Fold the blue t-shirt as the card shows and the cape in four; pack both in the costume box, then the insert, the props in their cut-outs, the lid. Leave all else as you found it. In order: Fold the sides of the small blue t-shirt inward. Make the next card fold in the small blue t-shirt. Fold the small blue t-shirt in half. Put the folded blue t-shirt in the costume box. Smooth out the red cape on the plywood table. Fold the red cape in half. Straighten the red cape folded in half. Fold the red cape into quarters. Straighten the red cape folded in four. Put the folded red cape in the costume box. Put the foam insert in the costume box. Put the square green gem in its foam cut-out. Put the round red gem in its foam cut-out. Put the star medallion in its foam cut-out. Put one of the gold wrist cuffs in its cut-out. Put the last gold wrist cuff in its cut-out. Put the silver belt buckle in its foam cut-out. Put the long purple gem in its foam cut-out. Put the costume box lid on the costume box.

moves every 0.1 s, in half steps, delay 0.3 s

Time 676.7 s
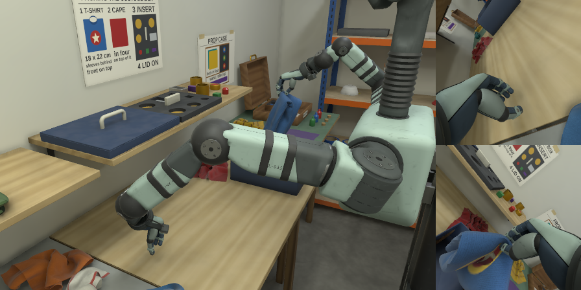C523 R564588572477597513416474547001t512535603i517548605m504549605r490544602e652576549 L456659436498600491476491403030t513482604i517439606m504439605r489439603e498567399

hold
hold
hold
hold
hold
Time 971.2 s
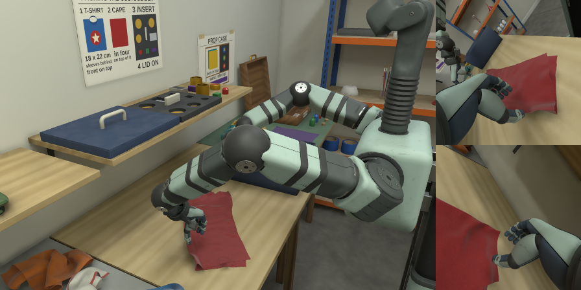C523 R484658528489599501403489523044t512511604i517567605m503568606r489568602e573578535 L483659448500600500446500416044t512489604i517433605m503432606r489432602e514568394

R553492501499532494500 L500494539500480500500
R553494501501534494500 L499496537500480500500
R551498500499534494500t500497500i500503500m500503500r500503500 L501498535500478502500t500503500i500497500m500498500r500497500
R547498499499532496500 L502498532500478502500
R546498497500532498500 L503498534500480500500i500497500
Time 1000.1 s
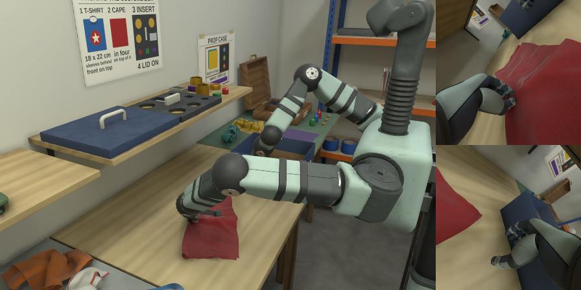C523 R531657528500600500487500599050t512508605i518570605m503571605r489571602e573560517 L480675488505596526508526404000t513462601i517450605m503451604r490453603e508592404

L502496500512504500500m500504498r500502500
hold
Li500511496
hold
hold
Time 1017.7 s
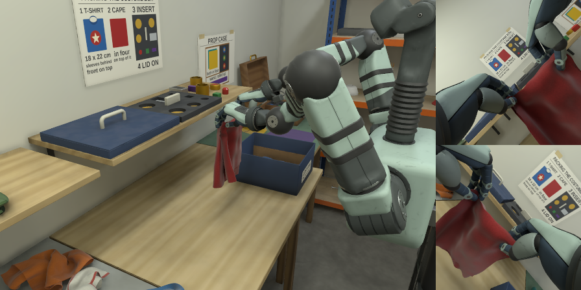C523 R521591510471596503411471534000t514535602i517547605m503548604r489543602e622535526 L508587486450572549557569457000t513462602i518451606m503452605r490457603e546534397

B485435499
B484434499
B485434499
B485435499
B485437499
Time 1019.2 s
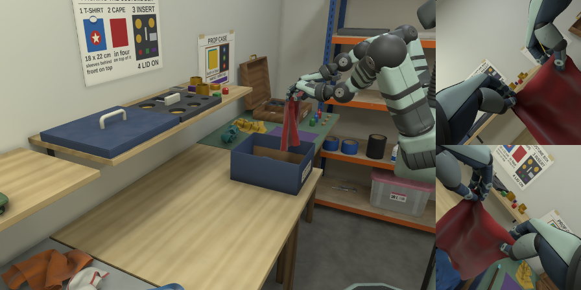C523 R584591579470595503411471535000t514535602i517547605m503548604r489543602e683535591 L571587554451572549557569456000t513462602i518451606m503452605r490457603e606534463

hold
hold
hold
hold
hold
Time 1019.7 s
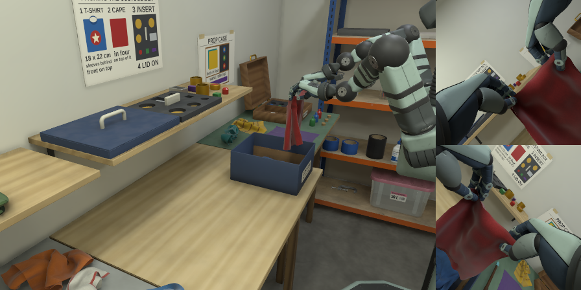C523 R585591579471596504411471535000t514535602i517547605m503548604r489543602e684535592 L572587555451572549557569456000t513462602i518451606m503452605r490457603e607534464

hold
hold
hold
hold
hold
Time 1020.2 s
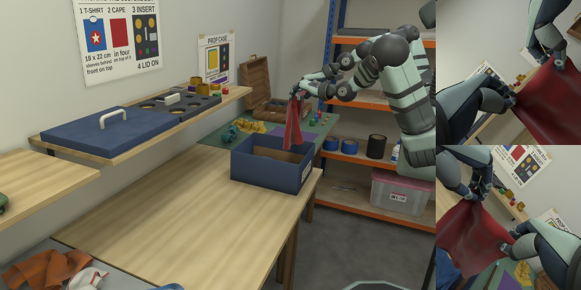C523 R586591580470595503411471535000t514535602i517547605m503548604r489543602e685535592 L572587556451572549557569456000t513462602i518451606m503452605r490457603e607534464

hold
hold
hold
hold
hold
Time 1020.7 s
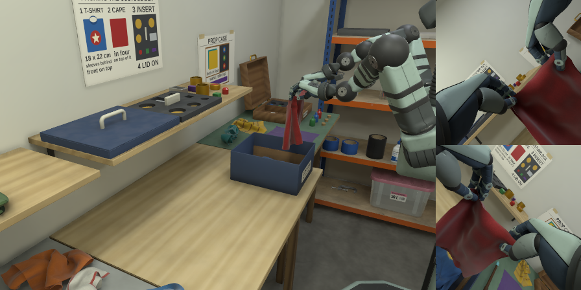C523 R586591580471595503411471535000t514535602i517547605m503548604r489543602e684535592 L572587555451572549557569456000t513462602i518451606m503452605r490457603e607534464

hold
hold
hold
hold
hold
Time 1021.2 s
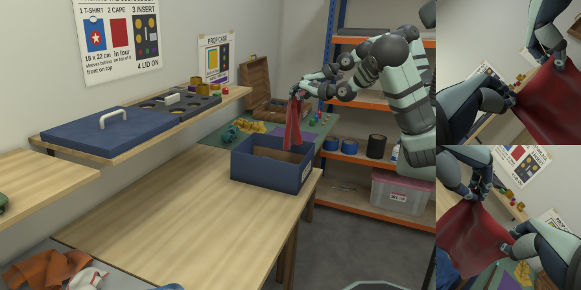C523 R585591580471595503411471535000t514535602i517547605m503548604r489543602e684535592 L572587555451572549557569456000t513462602i518451606m503452605r490457603e607534464

hold
hold
hold
hold
hold
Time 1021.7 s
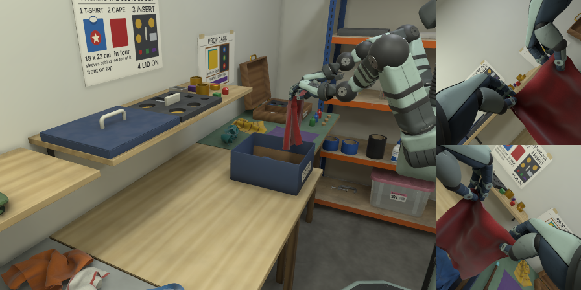C523 R585591580471595503411471535000t514535602i517547605m503548604r489543602e684535592 L572587555451572549557569456000t513462602i518451606m503452605r490457603e607534464

hold
R502500498 L502500498
R502504498 L502504498
R502510498 L502510498
R502514498500500498500 L502514498500500498500
R500518498 L502520498497500496500
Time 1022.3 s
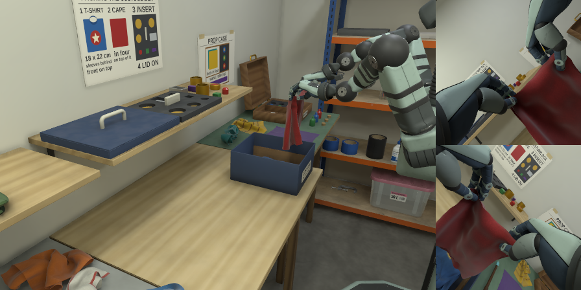C523 R585591580470595503411471535000t514535602i517547605m503548604r489543602e684535592 L572587555451572549557569456000t513462602i518451606m503452605r490457603e607534464

R499522496499498496500 L502524498
R501528496 L501530496498498498500
R502534498499500496500 L501534496497498496500
R500538498499500496500 L502540498497500496500
R499542496497500496500 L502546498497500496500
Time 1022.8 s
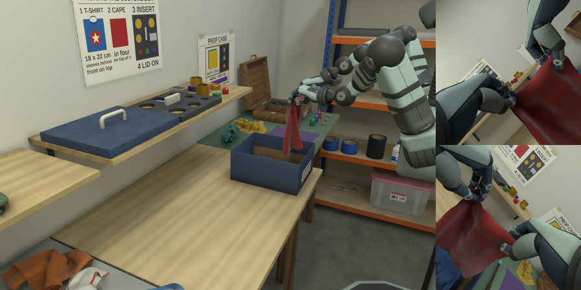C523 R585596579473596503410473534000t514535602i517547605m503548604r489543602e682536593 L572593555452573548558568455000t513462602i518451606m503452605r490457603e606535467

R501546496497500495500 L504550497497498495500
R505548497499498494500t501513495 L507552496497498495500
R511550494499498494500 L514552491495500495500
R516550491497500495500m500496499 L518552490495500495500
R518550490497500495500t501514494i500489496r500499500 L516550491497500495500
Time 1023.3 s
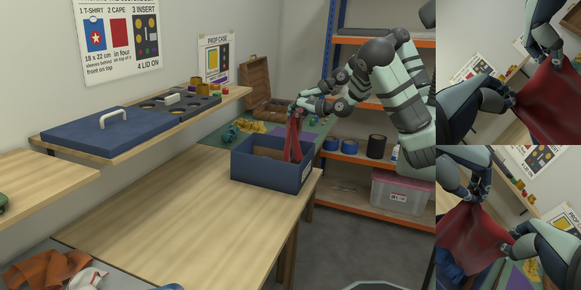C523 R585610579477597501409478534000t513535602i517547605m503548604r489543602e676539595 L572607554455577545562563454000t513462602i518451605m503452605r490457603e604538477

R513548493499500494500m500495498 L511550494497500495500e487522537
R500546498499500494500i499488496 L496550501495500495500e473530526
R487546505497500495500r500499500 L482548510495500495500e462536516
R478544511497500495500t501515494 L472544514e458538504
R470542514499500494500i499488495m501495498 L469542517497498496500
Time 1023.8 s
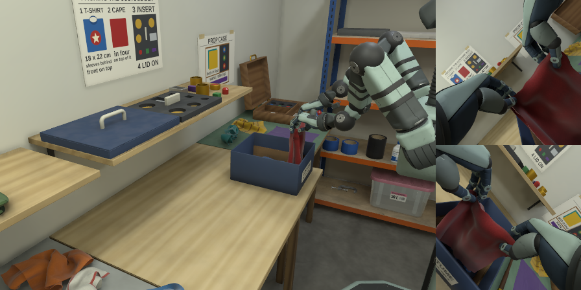C523 R588623577483599499407484535000t514535603i518547605m503547605r489543602e670542596 L575621553459581542565558451000t513462602i518451605m503452605r490457603e601543487

R470538514499502494500 L468540515495498497500
R471536516499502496500r500499500 L469536517495498497500
R468534515499500496500 L469536517497498496500
R467534517499500496500 L467536519497498496500
R467534517499502496500 L465536519495498497500
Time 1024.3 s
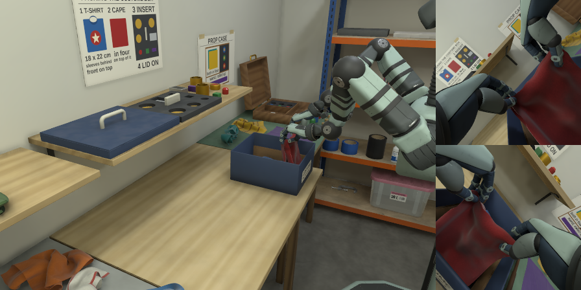C523 R580635581488599497407490536000t513535603i517547606m504547605r489542602e660550598 L566633558461584538568554450000t513462602i518451605m503452605r490457603e592552488

R467534517499502496500e464536503 L465536519495498497500
R465534519499500496500e466538503 L465534519497500496500
R465532519499500496500e465538497 L465532519496498499500
R465532517499500494500e466536495 L465534519495496497500
R465532517e466538493 L465534519495496497500
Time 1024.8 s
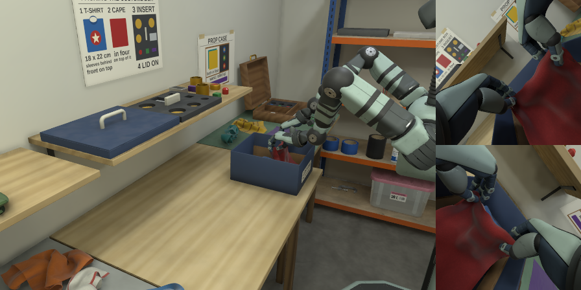C523 R570645587493600496407495536000t513535603i517547606m504547605r489541602e651558598 L556643564463587534570550449000t513462602i518451605m503452605r490457603e587560491

R465532517501498496500e468540492 L465534519496494499500
R467530517501496494500 L465532519498494498500
R469528517499496496500 L465528519498494498500
R470526514499496496500 L469526517496494499500
R472522514499498496500 L473524516496494499500
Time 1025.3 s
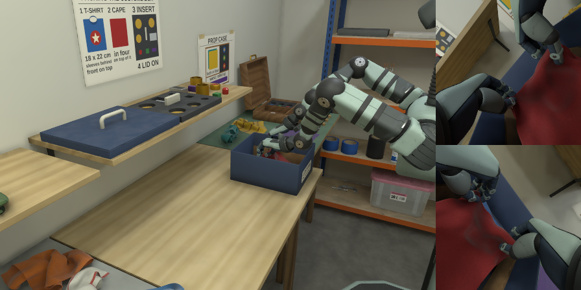C523 R561653591498600496406500535000t513535603i517547606m504547605r489541602e644566596 L546652569464589529573546450000t513462602i518451605m503452605r490457603e585567496

R474520513500498498500 L476522513498494498500
R480516510500498498500 L478518511498496498500
R483514507 L482514510
R487510507t502516493 L487510509500498500500
R491508504500498498500 L491508506500496500500
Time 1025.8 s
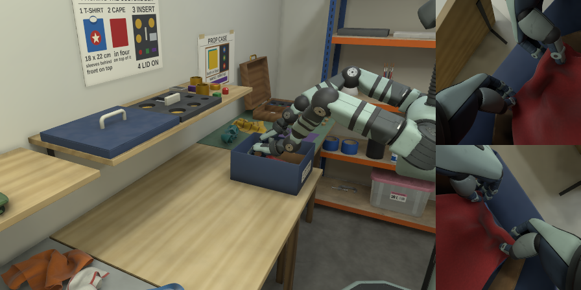C523 R553661596502600495405504532000t513535603i517547606m504547605r489541602e637576593 L537660574464590524577543453000t513462602i518451605m503452605r490457603e585577502

R495504503 L495504503
R496502503i500487495 L496502501
L500500500
hold
Rm500494498
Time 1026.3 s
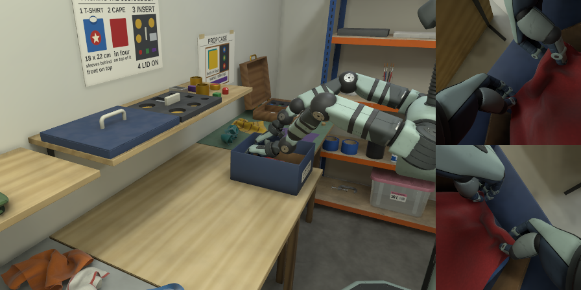C523 R550663598504600495405505532000t513535603i517547606m504547605r489541602e635580591 L534662575464590523578543454000t513462602i518451605m503452605r490457603e585580504

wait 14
Rt501512495i499490496m500497498r500502500 Lt501491496i499509496m500503498r500498500
Rt500501498i499499498m500503499r500507500 Lt500502500i499502499m500498500r500493500
Rt499490501i499508500m500509500r500510500 Lt500512502i499495500m500493500r500491500
Rt499487501i499510500m500509500r500513500 Lt500515502i499493500m500492500r500489500
Rt499486502 Lt500514502
Rt499493501r500506500 Lt500507501
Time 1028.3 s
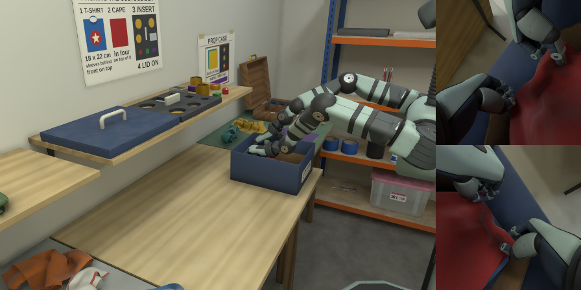C523 R550663598504600495405505532001t514535603i518548605m503549605r489545602e634580591 L534662576464590523578543454000t513463602i518451605m503451605r490453602e585581504

Rt500498500i500501500 Lt500502500
hold
hold
L500498498498500500500
R500498500
L500498500
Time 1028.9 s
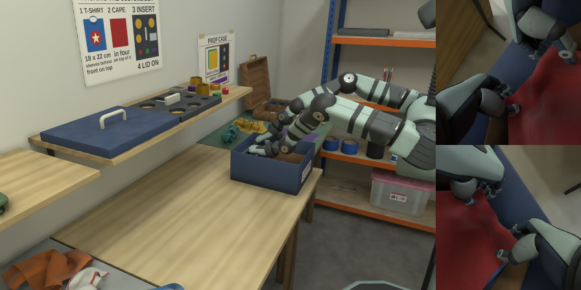C523 R550663598504600495405505532022t513522604i517557606m503557605r489557602e634580591 L534662576464590523578543454021t513477604i517444605m503444605r489444602e585581504

R500498500 L500498500
R500498500502502500500t500499500m500501500r500501500 L500498500t500501500i500499500m500499500r500499500
R498492500t500498500i500502500m500502500r500502500 L498492500t500503500i500498500m500497500r500497500
R498484500500500502500r500502500 L498484500
R498472500501500504500 L498472500
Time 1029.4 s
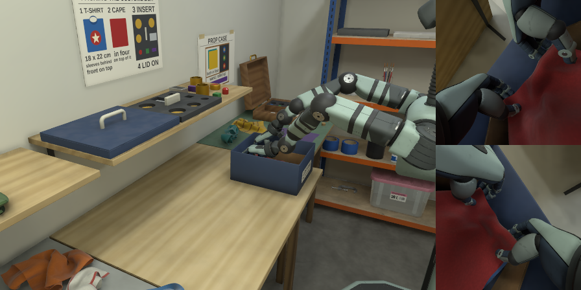C523 R549663598504600495405505532022t513522604i517557606m503557605r489557602e634581591 L534662576464591522578542454021t513477604i517444605m503444605r489444602e585581504

R500462500501500506500 L500462500i500499500
R502456500t500497500i500502500m500502500r500502500 L502456498500502500500t500502500i500497500m500498500r500498500
R504456499502500502500 L505456495502504500500
R505456497502500502500t500498500r500502500 L508454488502506498500
R507454494 L509450484502506498500
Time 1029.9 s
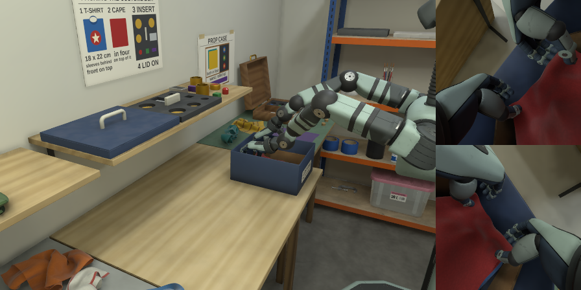C523 R548657599501600496405502532026t513520604i517559606m503559605r489559602e636576591 L533656576464591522578542453026t513480604i517442605m503441605r489441603e586575503

R511450496500500502500 L511448482502506500500e497464464
R513448495m500501500 L514448477502506500500t500502500m500499500r500499500
R517446493t500497500i500503500m500503500r500503500 L514448471502508498500t500503500i500498500m500497500r500497500
R522446489502502502500 L514446467500508498500
R535446481i500502500r500502500 L514446458500508500500
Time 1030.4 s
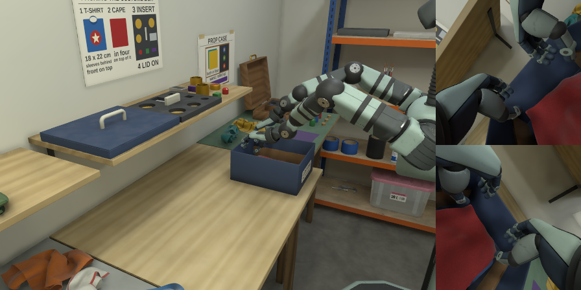C523 R550644598499600497405500532030t512518604i517561606m503560605r489561602e640567591 L535643573466591525576542450030t513481604i517439605m503439605r489439603e586564494

R548444474504502501500 L514446448500508500500
R554446473504502501500 L513450442500508500500
R556452472504504501500e542460504 L512456440500508500500
R550460474 L510464449500508500500
R541468480 L508472458
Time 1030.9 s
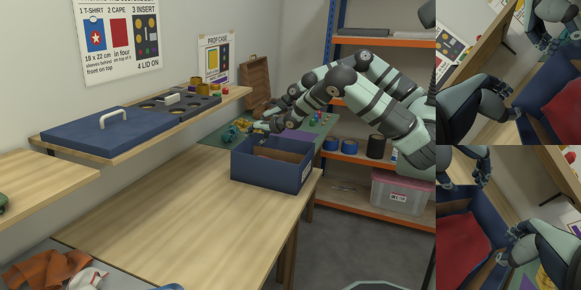C523 R558630594498600500406498534035t512515604i517563606m503563605r489564602e649554591 L538629562469591528572542444035t513484604i517437605m503436605r489436603e588552478

R530478486500500500500 L506480470500502498500
R518486490 L505488483500502498500
R511492496502502500500 L502494491
L501496496
R502500500500500500500
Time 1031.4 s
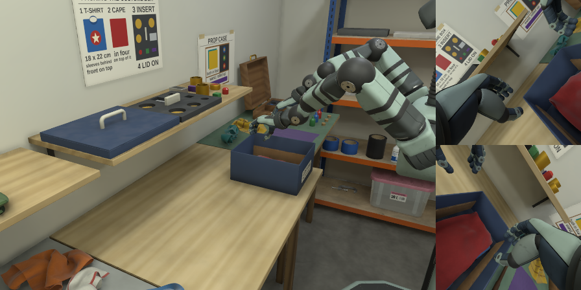C523 R569621588497600501406497535035t512515604i517563606m503563605r489564602e657548592 L540621551470591530569542441035t513484604i517437605m503436605r489436603e590548466

hold
hold
hold
hold
R504498499 L502498502
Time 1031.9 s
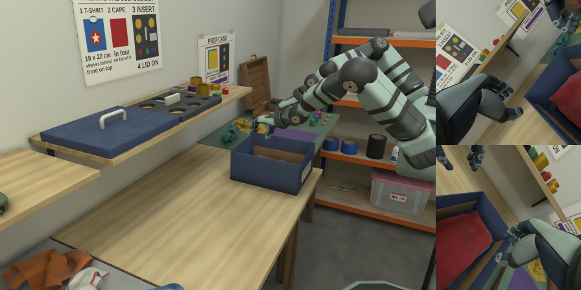C523 R570621588497600502407497536035t512515604i517563606m503563605r489564602e658547591 L540621549471591530569542441035t513484604i517437605m503436605r489436603e590548464

hold
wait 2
R502496500 L502496500
R502490500e496494501 L502490500e496496499
R502478500e496482503 L504478499e494484499
R502464500e496468503 L504464497e496468501
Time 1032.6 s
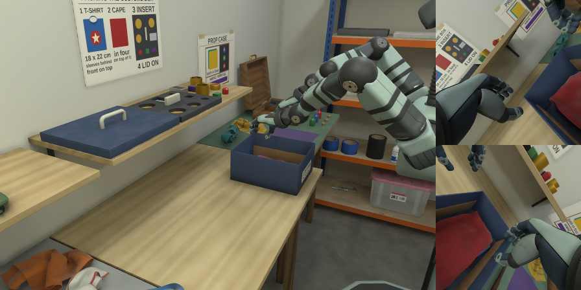C523 R570620588497600502407497536035t512515604i517563606m503563605r489564602e658546591 L540620550471591530569542441035t513484604i517437605m503436605r489436603e590547464

R504454499e498460500 L504454499e498458502
R504446499e500456498 L502444500e502454502
R502448500e500458498 L502446500e502456502
R502454500e498460498 L502454500e498460502
R502458500e496462499 L502460500e497462505
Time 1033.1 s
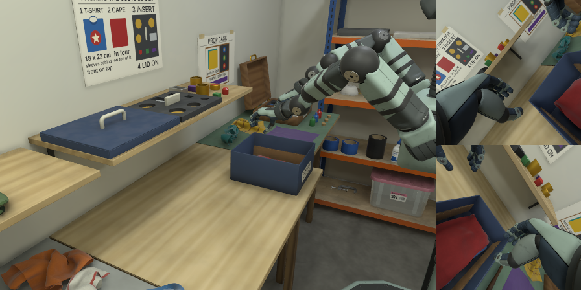C523 R570610588497600502407497536035t512515604i517563606m503563605r489564602e658537591 L541610550471591530569542441035t513484604i517437605m503436605r489436603e590538464

R502460500e496462501 L502460500e496462503
R502460500e496462501 L502458500e496462503
R504456499e498460500 L504456499e498460502
R504456499e496462501 L504458499e498462502
R502458500e496462501 L504458499e496462503
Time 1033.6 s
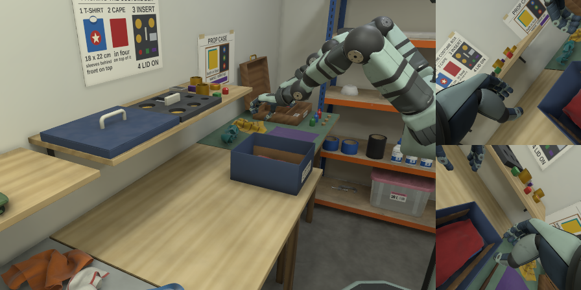C523 R570598588497600502407497536035t512515604i517563606m503563605r489564602e658526591 L540598550471591530569542441035t513484604i517437605m503436605r489436603e591527464

R502458500e496462499 L502458500e496462503
R502458500e496462499 L502458500e497462505
R502462500e496464501 L502462500e497464505
R504472499e493468504 L502470500e493468506
R504484499e493480504 L502484500e493480506
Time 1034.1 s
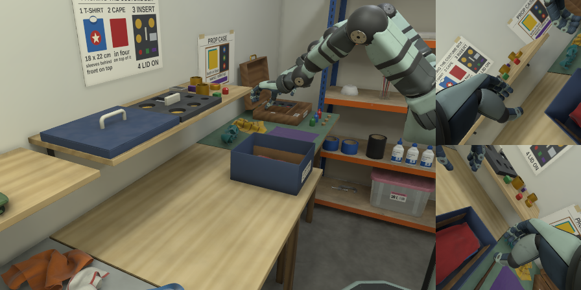C523 R570587588497600502407497536035t512515604i517563606m503563605r489564602e658514591 L540587550471591530569542441035t513484604i517437605m503436605r489436603e591515464

hold
hold
hold
hold
hold
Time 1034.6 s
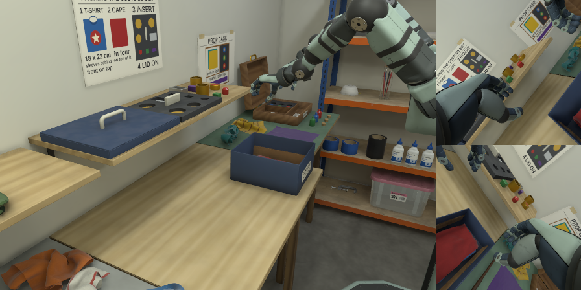C523 R570583588497600502407497536035t512515604i517563606m503563605r489564602e658509591 L540583550471591530569542441035t513484604i517437605m503436605r489436603e590510464

R508500500500498500500 L503496495
R513502503500494500500 L500494490500498498500
R522506508500490500500 L496490482497494496500
R533510512500486500500 L493488477497492496500
R546512515500480500500 L489486467497490495500
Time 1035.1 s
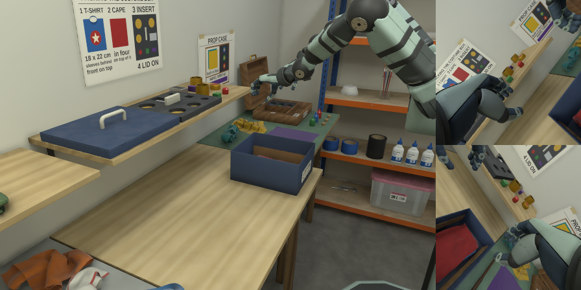C523 R570583588497600502406497535035t512515604i517563606m503563605r489564602e658509592 L540583549471591530569541441035t513484604i517437605m503436605r489436603e590510464

R555516519500474500500 L488482460496486491500
R562520522500470500500 L484478452494484489500
R566524523500470498500 L481478449494484489500
R566524523500468498500 L481478447494484489500
R566524523500468498500 L479478447494484489500
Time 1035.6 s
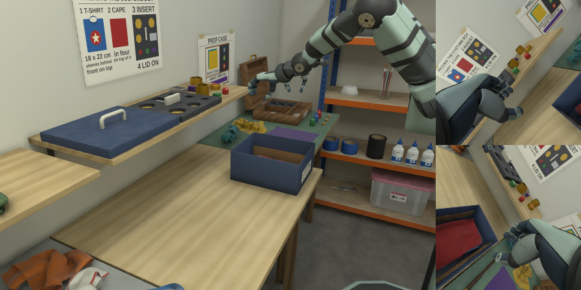C523 R581587592497600501401497517035t512515604i517563606m503563605r489564602e667510601 L537580541474594524577535447035t513484604i517437605m503436605r489436603e592508460

R566522523500468500500 L479478447494484489500
R566524523500468500500 L481478445494482489500
R566524523500468498500 L481478447494482489500
R566524521500468498500 L479478447494484489500
R566524521500468498500 L479480445494484489500
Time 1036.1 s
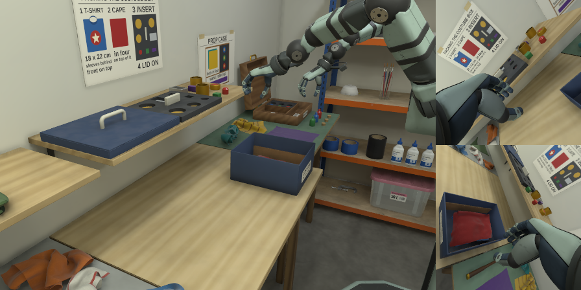C523 R601595599498600500401498483035t512515604i517563606m503563605r489564602e689518615 L531574524482597514589522459035t513484604i517437605m503436605r489436603e597505453

R566524523502468498500 L481478445494484489500
R566522523502468500500e550534514 L481478445494482489500
R566522521500468498500e546534513 L481478447494482489500
R562522522500470498500 L482480451494484489500
R555520519502474498500 L483482455494486491500
